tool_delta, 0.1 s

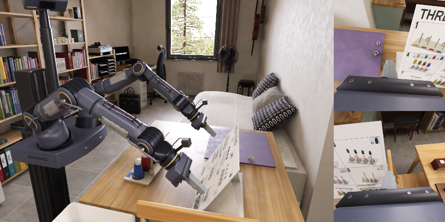R 109 464 628, 72 66 -20, -26 0 -96, 0. L 232 475 1086, 72 66 -19, -26 1 -97, 0. Base. Camera 1465, 0 31 95, 100 0 0

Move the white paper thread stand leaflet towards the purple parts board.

R500520502500502500501 L506520495500503500500 B500500500
